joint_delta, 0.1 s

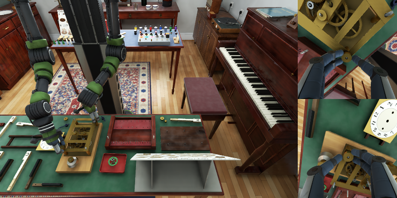R joints -17 13 71 10 -44 165, 583 -55 908, 0 0 -100, -89 -46 0, 22, tips 0 -21 145, 12 18 146, -12 20 146. L joints -17 1 86 33 -110 57, 390 69 908, 0 -1 -100, -81 -58 0, 21, tips 0 20 145, 12 -18 146, -12 -18 146. Torso joints 817. Base. Camera 980 401 1655, -71 0 -71, 1 100 -1

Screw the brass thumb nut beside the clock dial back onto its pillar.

R524512485652445247501t500500500i500500501m500500500 L514472531540587629499t500499500i500500501m500501500 B500500500
